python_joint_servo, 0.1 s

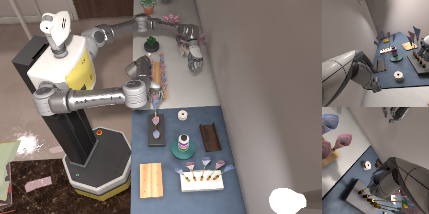R joints 97 1 -91 94 -126 94 -91, 456 157 154, 14 -37 -92, 95 32 1, 15, tips 16 32 133, 26 65 136, 5 61 135, -11 46 60. L joints 30 68 -17 99 109 -65 -25, 622 366 244, -4 -34 -94, -64 73 -24, 4, tips 17 -36 122, 18 -65 124, 7 -47 80, -11 -44 71. Torso joints 739. Base. Camera 811 -779 1397, -20 57 -79, 96 29 -3
right.servo_j([1.701, 0.025, -1.587, 1.637, -2.204, 1.647, -1.580])
right.gripper.move(0.015)
right.move_thumb(0.016, 0.032, 0.133)
right.move_index(0.026, 0.065, 0.136)
right.move_middle(0.005, 0.061, 0.135)
right.move_ring(-0.011, 0.046, 0.060)
left.servo_j([0.527, 1.190, -0.291, 1.720, 1.896, -1.127, -0.445])
left.gripper.move(0.004)
left.move_thumb(0.017, -0.036, 0.122)
left.move_index(0.018, -0.065, 0.124)
left.move_middle(0.007, -0.047, 0.080)
left.move_ring(-0.011, -0.044, 0.071)
torso.move(0.739)
base.move(0.000, 0.000, 0.000)

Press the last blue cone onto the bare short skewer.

right.gripper.move(0.030)
right.move_thumb(0.015, 0.024, 0.134)
right.move_index(0.026, 0.075, 0.136)
right.move_middle(0.005, 0.073, 0.136)
right.move_ring(-0.011, 0.044, 0.065)
